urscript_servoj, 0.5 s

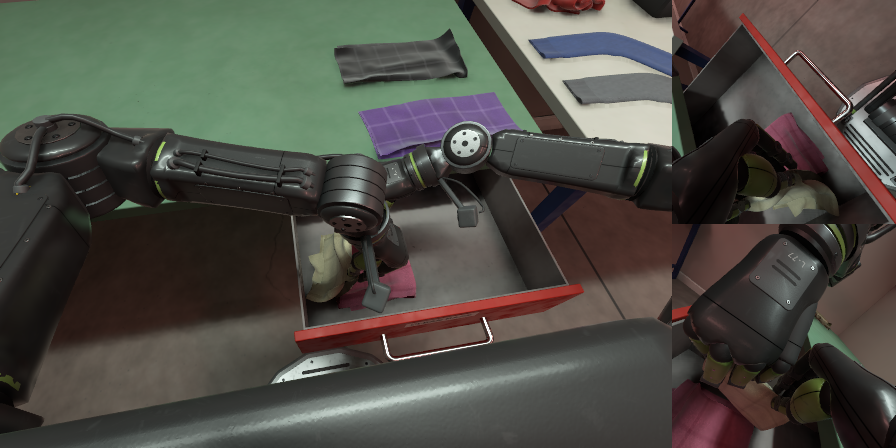R joints 62 58 -86 112 122 -35 -68, 369 -81 800, 3 38 -92, -1 92 38, 0, tips 15 36 125, 21 52 126, 3 50 126, -12 47 122, -28 49 110. L joints 78 4 -95 113 68 -77 19, 273 -83 798, 6 39 -92, -1 92 39, 0, tips 13 -37 126, 23 -50 126, 3 -52 127, -12 -47 121, -28 -48 109. Torso joints 341. Base. Head -10 60. Camera 88 -13 1292, 49 -8 -87, -17 -99 0
servoj([1.0756, 1.0086, -1.4929, 1.9584, 2.1303, -0.6166, -1.1858]) # right
rq_move(255) # right
set_thumb([0.015, 0.036, 0.125]) # right
set_index([0.021, 0.052, 0.126]) # right
set_middle([0.003, 0.050, 0.126]) # right
set_ring([-0.012, 0.047, 0.122]) # right
set_little([-0.028, 0.049, 0.110]) # right
servoj([1.3543, 0.0740, -1.6593, 1.9636, 1.1934, -1.3402, 0.3269]) # left
rq_move(255) # left
set_thumb([0.013, -0.037, 0.126]) # left
set_index([0.023, -0.050, 0.126]) # left
set_middle([0.003, -0.052, 0.127]) # left
set_ring([-0.012, -0.047, 0.121]) # left
set_little([-0.028, -0.048, 0.109]) # left
set_torso([0.341])
set_base([0.000, 0.000, 0.0000])
set_head([-0.1678, 1.0465])

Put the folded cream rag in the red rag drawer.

servoj([0.9559, 1.0041, -1.4518, 1.8741, 2.2081, -0.6312, -1.3663]) # right
set_thumb([0.017, 0.059, 0.117]) # right
set_index([0.020, 0.040, 0.121]) # right
set_middle([0.004, 0.043, 0.123]) # right
set_little([-0.028, 0.050, 0.110]) # right
servoj([1.3107, 0.0212, -1.7330, 1.8756, 1.1412, -1.2930, 0.3194]) # left
set_thumb([0.016, -0.060, 0.118]) # left
set_index([0.020, -0.038, 0.121]) # left
set_middle([0.005, -0.045, 0.123]) # left
set_ring([-0.013, -0.047, 0.121]) # left
